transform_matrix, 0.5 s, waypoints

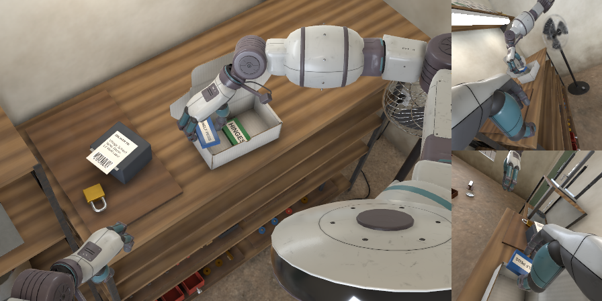R 626 -250 992, 5 -2 -100, 33 95 0, 47, tips 21 21 153, 29 92 154, 6 86 155. L 490 135 994, 10 -24 -97, -33 91 -26, 45, tips 22 -26 153, 30 -90 155, 6 -91 154. Base. Camera 26 310 2158, 37 -40 -84, -68 -74 5
right matrix: -0.945 0.325 0.046 0.626 0.325 0.946 -0.016 -0.250 -0.048 0.000 -0.999 0.992; gripper: 0.047; thumb: 0.021 0.021 0.153; index: 0.029 0.092 0.154; middle: 0.006 0.086 0.155
left matrix: -0.939 -0.331 0.098 0.490 -0.345 0.907 -0.241 0.135 -0.009 -0.260 -0.966 0.994; gripper: 0.045; thumb: 0.022 -0.026 0.153; index: 0.030 -0.090 0.155; middle: 0.006 -0.091 0.154
base: 0.000 0.000 0.000

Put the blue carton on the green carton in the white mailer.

right matrix: -0.952 0.304 0.039 0.618 0.304 0.953 -0.013 -0.359 -0.041 -0.001 -0.999 0.948; gripper: 0.033; thumb: 0.020 0.029 0.152; middle: 0.007 0.077 0.152
left matrix: -0.942 -0.321 0.094 0.490 -0.335 0.912 -0.237 0.134 -0.009 -0.255 -0.967 0.994; thumb: 0.021 -0.026 0.153
